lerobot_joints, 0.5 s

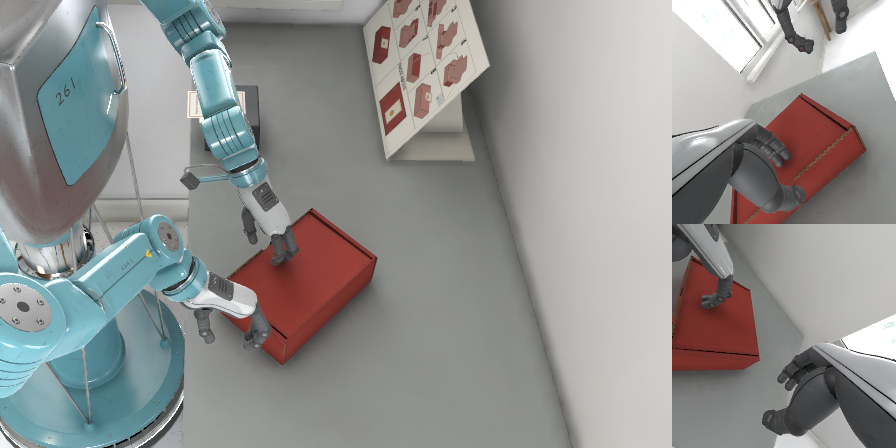R joints 91 49 -127 126 20 -64 89, 408 -218 936, 4 -17 -98, 98 22 0, 41, tips 15 19 124, 21 75 125, 4 75 125. L joints 30 18 -62 101 10 -67 38, 408 -1 869, 0 -1 -100, -87 48 -1, 41, tips 15 -19 124, 21 -74 125, 4 -74 125. Torso joints 407. Base. Camera 567 -756 1956, -4 61 -79, 97 20 11
{"right_j1.pos": 91.0, "right_j2.pos": 49.3, "right_j3.pos": -127.4, "right_j4.pos": 125.9, "right_j5.pos": 19.8, "right_j6.pos": -63.9, "right_j7.pos": 89.4, "right_grip.pos": 43, "right_thumb_x.pos": 14.9, "right_thumb_y.pos": 18.6, "right_thumb_z.pos": 124.4, "right_index_x.pos": 21.1, "right_index_y.pos": 75.1, "right_index_z.pos": 125.4, "right_middle_x.pos": 3.7, "right_middle_y.pos": 74.6, "right_middle_z.pos": 125.1, "left_j1.pos": 30.2, "left_j2.pos": 17.6, "left_j3.pos": -62.5, "left_j4.pos": 101.3, "left_j5.pos": 10.1, "left_j6.pos": -67.1, "left_j7.pos": 37.8, "left_grip.pos": 42, "left_thumb_x.pos": 14.9, "left_thumb_y.pos": -18.6, "left_thumb_z.pos": 124.0, "left_index_x.pos": 20.9, "left_index_y.pos": -74.3, "left_index_z.pos": 125.4, "left_middle_x.pos": 4.2, "left_middle_y.pos": -74.1, "left_middle_z.pos": 124.8, "t1.pos": 406.9, "forward.pos": 0.0, "left.pos": 0.0, "turn_left.pos": 0.0}

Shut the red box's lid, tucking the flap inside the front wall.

{"right_j1.pos": 91.0, "right_j2.pos": 49.2, "right_j3.pos": -127.4, "right_j4.pos": 126.0, "right_j5.pos": 19.8, "right_j6.pos": -64.0, "right_j7.pos": 89.4, "right_grip.pos": 43, "right_thumb_x.pos": 15.1, "right_thumb_y.pos": 19.3, "right_thumb_z.pos": 124.4, "right_index_x.pos": 20.6, "right_index_y.pos": 75.6, "right_index_z.pos": 125.4, "right_middle_x.pos": 3.7, "right_middle_y.pos": 74.7, "right_middle_z.pos": 125.0, "left_j1.pos": 27.8, "left_j2.pos": 21.6, "left_j3.pos": -61.3, "left_j4.pos": 110.8, "left_j5.pos": 5.9, "left_j6.pos": -71.8, "left_j7.pos": 40.4, "left_grip.pos": 42, "left_thumb_x.pos": 14.7, "left_thumb_y.pos": -18.5, "left_thumb_z.pos": 123.9, "left_index_x.pos": 21.1, "left_index_y.pos": -74.5, "left_index_z.pos": 125.6, "left_middle_x.pos": 4.3, "left_middle_y.pos": -74.1, "left_middle_z.pos": 124.7, "t1.pos": 406.7, "forward.pos": 0.0, "left.pos": 0.0, "turn_left.pos": 0.0}
